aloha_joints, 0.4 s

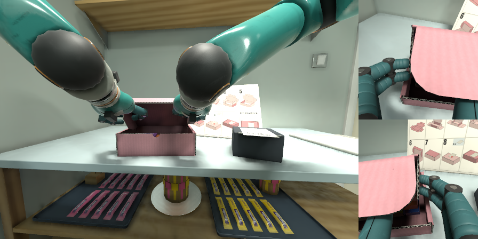R joints 130 49 -109 131 -156 101 41, 565 -96 920, 95 -12 -30, -15 -99 -6, 0, tips 0 -7 144, 12 8 146, -12 7 146. L joints 144 51 -126 130 -156 75 45, 583 94 909, 91 -5 -42, -4 -100 4, 23, tips 0 20 129, 12 -20 131, -12 -21 131. Torso joints 363. Base. Head -8 6. Camera 184 -13 948, 98 -14 -11, -14 -99 0
[2.519, 0.898, -2.201, 2.275, -2.726, 1.317, 0.784, 0.18, 0.000, 0.020, 0.129, 0.012, -0.020, 0.131, -0.012, -0.021, 0.131, 2.263, 0.847, -1.903, 2.286, -2.728, 1.768, 0.721, 0.00, 0.000, -0.007, 0.144, 0.012, 0.008, 0.146, -0.012, 0.007, 0.146, 0.363, 0.000, 0.000, 0.000, -0.138, 0.106]

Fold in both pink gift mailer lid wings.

[2.556, 1.081, -2.126, 2.264, -2.395, 1.088, 0.460, 0.17, 0.000, 0.020, 0.129, 0.012, -0.019, 0.130, -0.012, -0.019, 0.131, 2.263, 0.845, -1.902, 2.280, -2.724, 1.764, 0.714, 0.00, 0.000, 0.019, 0.128, 0.012, -0.017, 0.133, -0.012, -0.014, 0.135, 0.362, 0.000, 0.000, 0.000, -0.138, 0.106]
